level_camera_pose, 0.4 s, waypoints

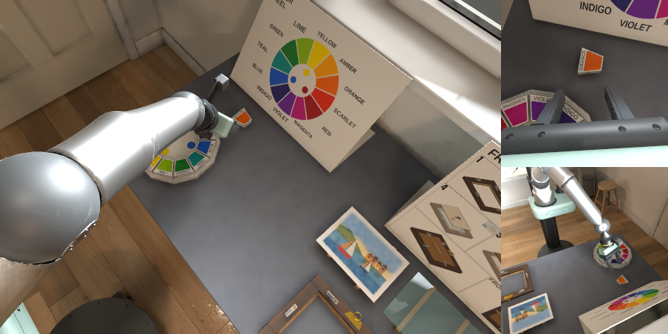R -45 709 451, 29 85 43, 85 -3 -52, 58. Camera 771, 3 91 42, 100 -3 0
R489677363529585543585497448058

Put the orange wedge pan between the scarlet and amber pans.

R501682375540583540571500429058
